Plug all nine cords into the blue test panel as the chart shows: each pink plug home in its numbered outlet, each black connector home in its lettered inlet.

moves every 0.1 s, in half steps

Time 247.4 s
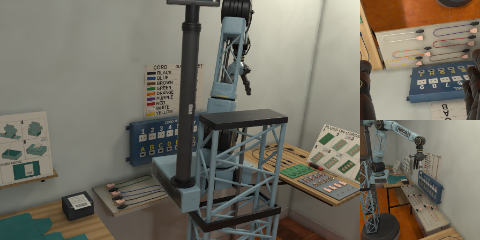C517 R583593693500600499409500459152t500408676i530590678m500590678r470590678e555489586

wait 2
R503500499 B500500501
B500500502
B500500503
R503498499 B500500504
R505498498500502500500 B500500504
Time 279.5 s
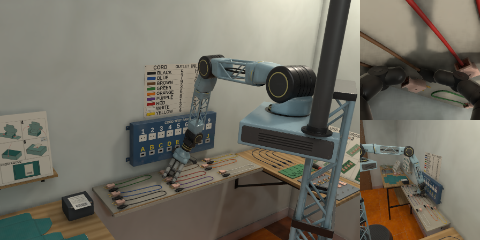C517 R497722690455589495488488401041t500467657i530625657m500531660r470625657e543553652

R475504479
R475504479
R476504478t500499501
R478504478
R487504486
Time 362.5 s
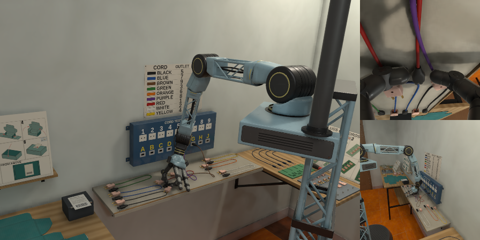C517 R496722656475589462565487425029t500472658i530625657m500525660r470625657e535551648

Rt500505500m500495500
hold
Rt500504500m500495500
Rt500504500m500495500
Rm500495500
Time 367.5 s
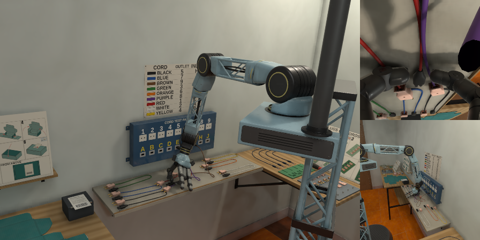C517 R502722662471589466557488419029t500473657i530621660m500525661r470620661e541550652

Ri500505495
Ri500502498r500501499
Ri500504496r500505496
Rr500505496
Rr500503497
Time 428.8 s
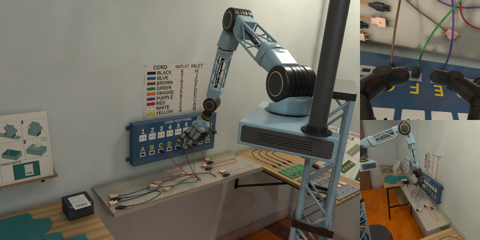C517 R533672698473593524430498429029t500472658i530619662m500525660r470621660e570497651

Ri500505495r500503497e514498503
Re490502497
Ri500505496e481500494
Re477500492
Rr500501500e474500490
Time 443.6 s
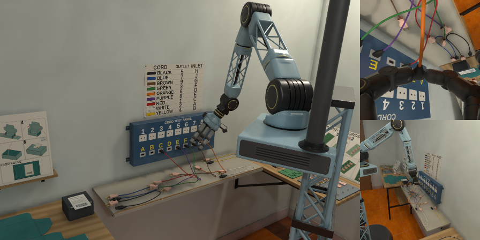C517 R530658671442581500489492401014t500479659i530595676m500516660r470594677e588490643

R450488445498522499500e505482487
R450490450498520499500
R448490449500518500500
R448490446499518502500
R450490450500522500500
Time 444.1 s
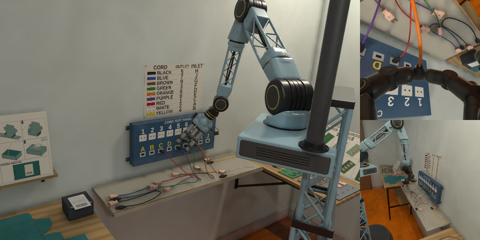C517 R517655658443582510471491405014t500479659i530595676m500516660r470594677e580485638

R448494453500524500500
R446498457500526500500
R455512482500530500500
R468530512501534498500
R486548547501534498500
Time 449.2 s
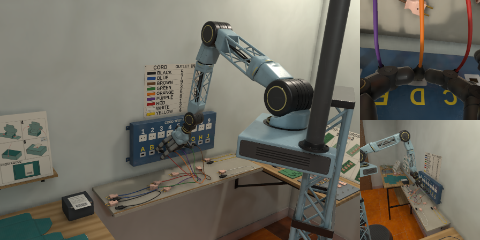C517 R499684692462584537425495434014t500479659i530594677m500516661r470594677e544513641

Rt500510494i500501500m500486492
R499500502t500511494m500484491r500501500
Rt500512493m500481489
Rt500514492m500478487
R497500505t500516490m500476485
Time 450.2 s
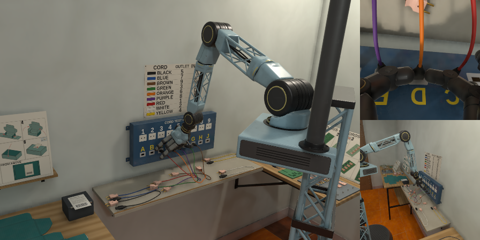C517 R498684693462585537425495434014t500480659i530595677m500517661r470595676e544514641

hold
hold
R496500507
R497500505
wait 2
Rt500508496m500487493
Rt500501500m500499500
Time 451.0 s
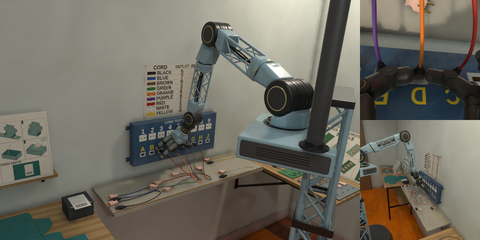C517 R498684694462584537425495434014t500480659i530595677m500517661r470595676e544514641

Rt500499500m500501500
hold
R498500504t500498500m500501500
Rt500498500m500502500
Rt500494500m500504500
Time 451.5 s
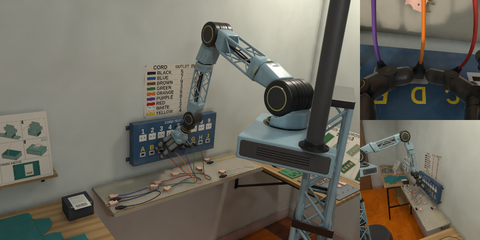C517 R497684694462584537425495434017t500479658i530595677m500519661r470595676e544514641

Rt500494500
Rt500494500
Rt500495501
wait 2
Rt500499501
hold
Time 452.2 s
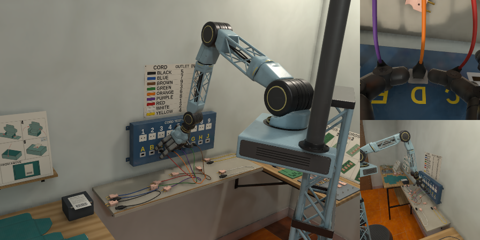C517 R497684694462584538425496433026t500472659i530595677m500522661r470595676e544514641

R499504497498502499500t500500501
R502506492495504497500t500501500
R503510486492506493500
R503512481493506492500t500502500
R502512485494506494500t500502500
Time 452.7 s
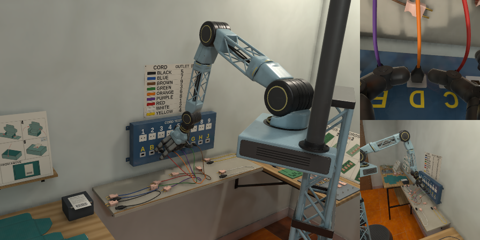C517 R498685692466587536423497436025t500473659i530595677m500522661r470595676e540513639

hold
Rt500501500
R502500501500500500500
Rt500504499i500530480m500495499r500530481
Rt500505499m500494499
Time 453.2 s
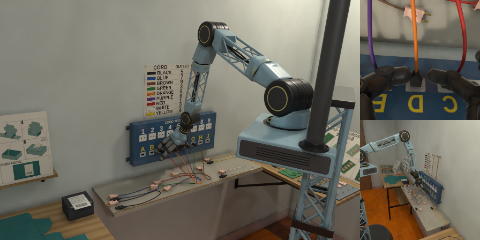C517 R498686691468588535422497437022t500475659i530600674m500521661r470600673e539514638

Rt500505499m500494499
Rt500499500m500494500r500508493
Rt500498500m500495500
Rm500495500
Rm500495500
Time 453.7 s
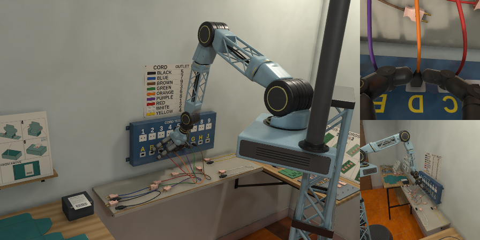C517 R498686691468588535422496437012t500477658i530624657m500512660r470624657e540514638

Rm500495500
Rt500504499m500498499
Rt500508497i500495504m500492495r500495504
Rt500512494i500493506m500486490r500493506
Rt500512494i500493506m500484489r500493506
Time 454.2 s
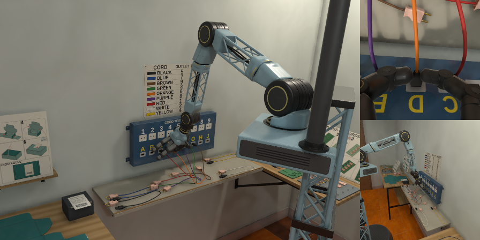C517 R498686691468588535422496437009t500478658i530621660m500510661r470621660e540514638

Rt500513494i500492506m500482489r500492506
Ri500492506r500492506
Rt500514493i500492506m500481488r500492506
Rt500515492i500492505m500479486r500492505
R496498503t500516491i500492505m500478485r500492505
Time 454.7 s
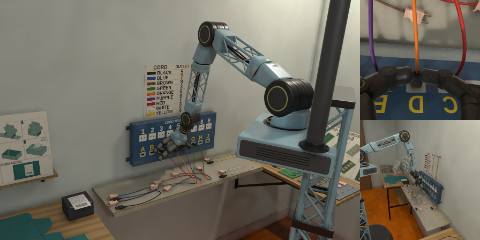C517 R499686690468588535422497437007t500479659i530610668m500509660r470610668e540513638

R496496503i500492505r500492505
R494494506i500492505r500492505
R492496510i500492504r500492504
R488498514
R487498516
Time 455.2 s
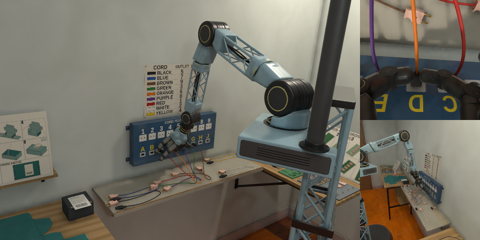C517 R499685690468588535422497438006t500480659i530598675m500509660r470598675e540513638

R485498519i500497501r500497501
R485498519
R485498519
R485498519
R486498517
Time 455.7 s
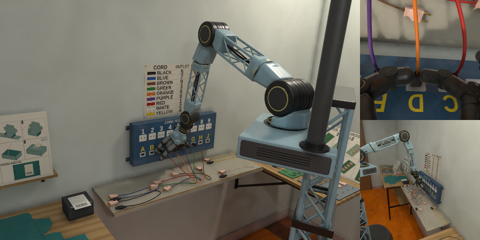C517 R498685691469588535422496438006t500480658i530595676m500509660r470595676e540514638

R490498515
R491498511
hold
hold
R492498510t500508496m500488493
R493498508t500499500m500499500
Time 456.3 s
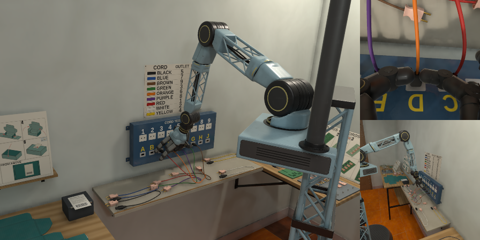C517 R498685691468588535422496438006t500480658i530595676m500509660r470595676e539513638

Rm500501500
Rt500499500
Rt500499500m500501500
R500496500t500499500m500501500
R506478494t500495499i500502499m500505499r500502499
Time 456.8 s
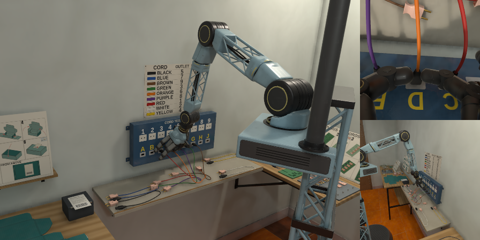C517 R497684692468588535422496437010t500478659i530595676m500511661r470595676e540513638

R511458483t500493499i500515492m500512499r500515492
R528448463t500491500i500517491m500513500r500517491e521444479
R542450445t500495500i500516490r500516490e522440476
R562460445496500498500t500499500i500515489r500515489e532444483
R580468455495498497500t500502500i500513490m500502500r500513490e549450498
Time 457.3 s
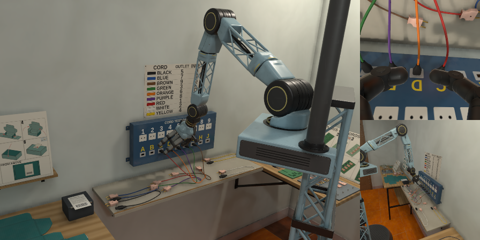C517 R509672680468589534422496437031t500470658i530616663m500524660r470616663e545499633

R596478480491498495500i500509493r500509493e575462517
R602484502489498494500t500502500i500506496r500505496e595472530
R605486512488498493500r500503498e610476536
R607488513488498493500e616480534
R600488514488498493500e613482528
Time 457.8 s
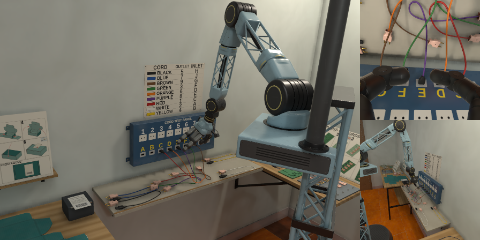C517 R536668680473593525423495436029t500473658i530625657m500525660r470625657e569491639

R596488512489498494500e609486522
R592488512489498494500e609488517
R589490513489500494500e611492514
R578490511491500495500
R561492509493500496500
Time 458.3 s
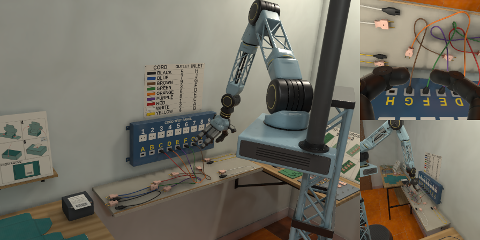C517 R559665683477596517423493436029t500473658i530624657m500525660r470625657e596488642

R538496505495500497500
R515500502
hold
R498500499
hold
Rt500498503m500503502
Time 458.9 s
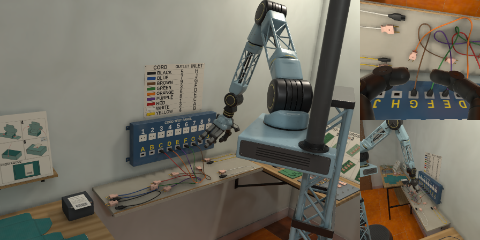C517 R562665683478596516423493436029t500473658i530624657m500525660r470625657e604488643

Rt500488512m500516513
Rt500461521m500540520
Rt500444517m500551516
Rt500449508m500545506
Rt500467498
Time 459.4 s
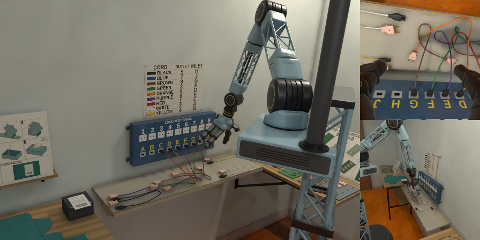C517 R562665683478596516423493436128t500423680i530624657m500575681r470625657e604488643

Rt500484496m500515497
Rm500508498
Rt500496499
R503502504502500501500t500502500m500496500
R509508509503498506500t500506500m500491500
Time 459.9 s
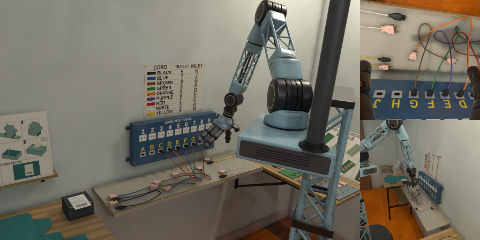C517 R562665683478596516423493436152t500408676i530624657m500589678r470625657e604489643

R515512515504498509500t500510500m500489500
R517514519506500510500t500510499m500489499
R514514517506500510500t500509499m500490500
R512514516506500510500t500508499m500489500
R515512518506498510500t500507500m500489500
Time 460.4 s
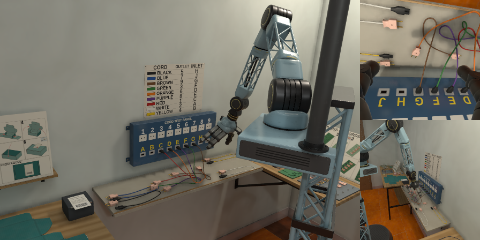C517 R566668688469593520425489435126t500422676i530624657m500572678r470625657e614494646

R516514516506498510500t500507500m500489500
R515514518506500510500t500507500m500489500
R514514517506500510500t500508500m500489500
R514514517506500510500t500508500m500488500
R516514516505500512500t500509500m500488500
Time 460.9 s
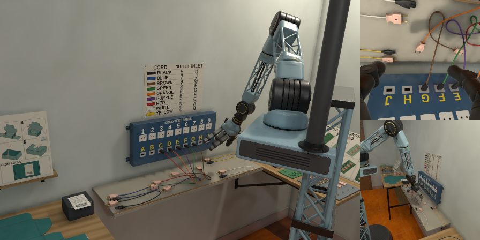C517 R570672693461589525426486434100t500432676i530624657m500555678r470625657e626501649

R515514515505498512500t500509500m500488500e565538506
R515514518506498510500t500509500m500488500e562536504
R514516517506500510500t500510500m500488500e557538504
R514516517506500510500t500510500m500488500
R514518517506500510500t500510500m500488500
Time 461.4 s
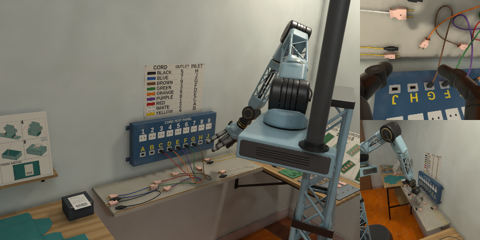C517 R573676697454584528428483433073t500443676i530624657m500539678r470625657e641511650

R513520518506500510500t500509500m500488500
R509520516506500510500t500510500m500488500
R509522516506500510500t500511500m500488500
R507522516505500507500t500512500m500488500
R504522514503500506500t500512500m500489500
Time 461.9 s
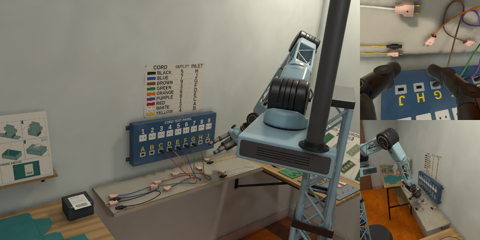C517 R575682702446578532430480431039t500458676i530624657m500520678r470625657e653523651

R502522513503500506500t500513500m500494500
R501522510504500505500t500513500m500496500
R501522510503502504500t500513500
R497522510503502504500t500513500e511532504
R498522508t500513500e511532504
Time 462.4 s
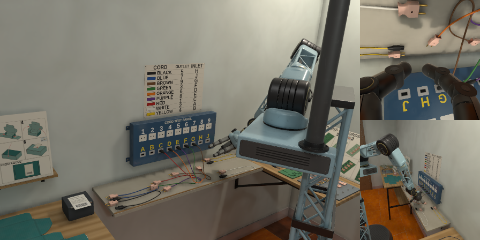C517 R575688705443575534431478431014t500476677i530624657m500513678r470625657e657532652

R500522509501500503500t500505498i500499501m500492497r500499501e503530506
R496522507501500503500t500502500i500500499m500500499r500499500e502524505
R496522507501502503500t500503499m500501500e499526506
R498520508504502502500t500503500i500501499r500500499e499526506
R497520510r500505496e502526505
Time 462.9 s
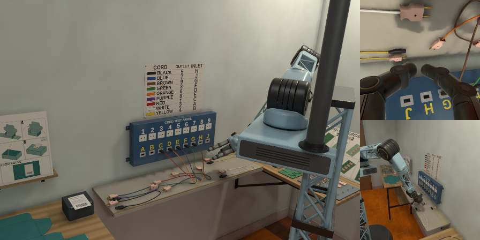C517 R575694707441573535431478431005t500483676i530624657m500512678r470620661e658539653

R495522509501500503500r500505496e502526505
R496522507501502503500e499530506
R498522508501502503500e500526504
R497522505501500503500e497526505
R496520507504500502500e504526502
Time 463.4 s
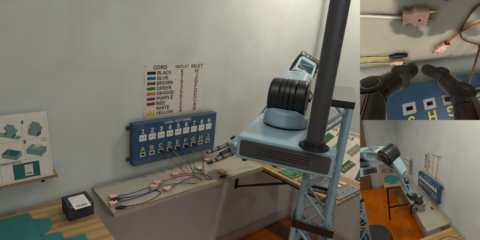C517 R574700709440571536431477432005t500485676i530625657m500513678r470624657e658547654

R497520510504502502500e504528502
R496520507501502503500e501524503
R493520508
R493516505
R497508501502500501500
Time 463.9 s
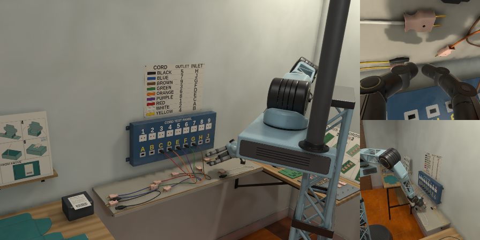C517 R572706711439570537431476432005t500485676i530625657m500513678r470625657e658554655

hold
hold
hold
R495506502
R490510501
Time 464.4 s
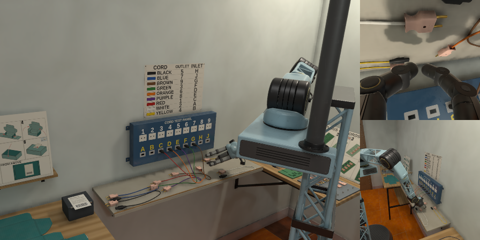C517 R572706712439569538431477432005t500485676i530625657m500513678r470625657e658554655

R487512502499502502500
R486510501
R485508498502500501500
R485506498
R486504497
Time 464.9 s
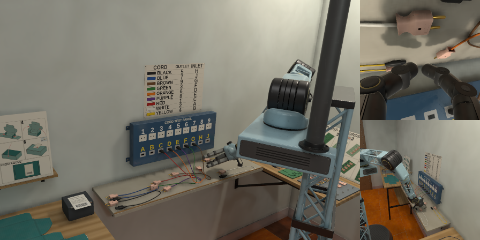C517 R568709712438569539431476432005t500485676i530625657m500513678r470625657e655557657

R488502498
R488502498
R488502498
R486502497
R486502497
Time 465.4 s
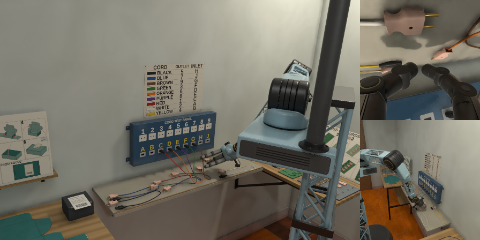C517 R565709711438569539431476432005t500485676i530625657m500513678r470625657e651557659

R488500498
R488500498
R486500497
R486502497
R488502498
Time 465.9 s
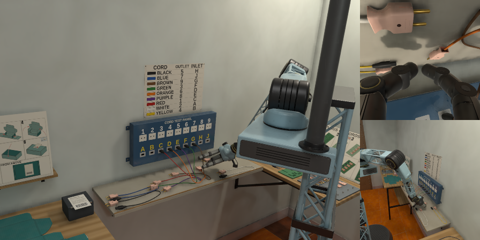C517 R561710711438569539431476432005t500485676i530625657m500513678r470625657e648557660

R488502498
R486500497e497502501
R486502497e497502501
R488502498e488502505
R487500499
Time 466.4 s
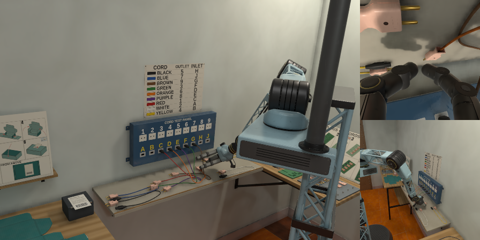C517 R558710710438569539431476432005t500485676i530625657m500513678r470625657e645557661

R488502498
R489504496
R486500497
R486500497
R486500497
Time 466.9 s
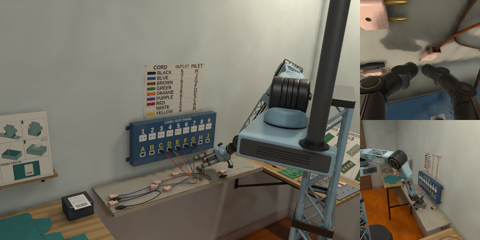C517 R554711709438569539431476432005t500485676i530625657m500513678r470625657e641557662

R488502498
R488502498
R488502498
R486500497
R487502495
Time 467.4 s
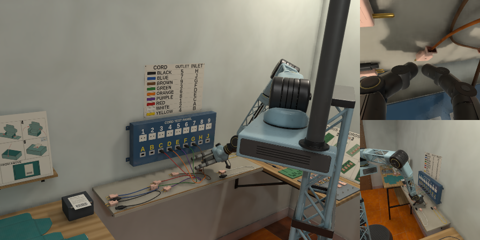C517 R550711709438569539431476432005t500485676i530625657m500513678r470625657e637557663

R489502496
R488502498
R487500499
R486500497t500498500m500503500
R486500497t500494500m500506500
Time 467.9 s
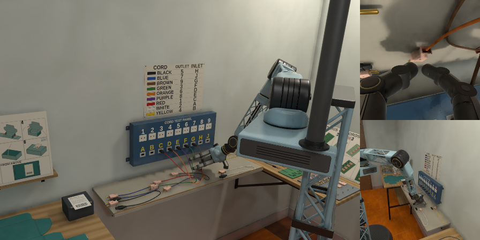C517 R547712708438569539431476432005t500485676i530625657m500513678r470625657e634558664

R488502498t500491500m500509500
R488502498t500489500m500511500
R488502498t500490500m500510500
R490500497
hold
